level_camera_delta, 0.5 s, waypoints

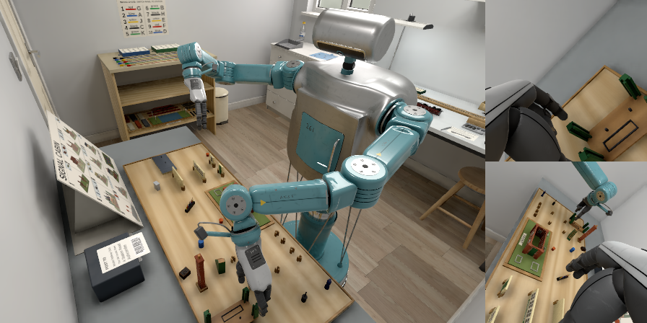R -132 447 864, 0 100 0, 23 0 -97, 96, tips 15 -12 123, 21 106 124, 4 106 125. L 45 597 310, 0 100 1, -53 0 85, 47, tips 15 -4 124, 16 -89 126, 6 -43 75. Base. Camera 680, 2 59 81, 100 -4 0

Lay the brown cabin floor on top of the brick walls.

R500500500 L500512499500500500501t500501500i500500500m500500500
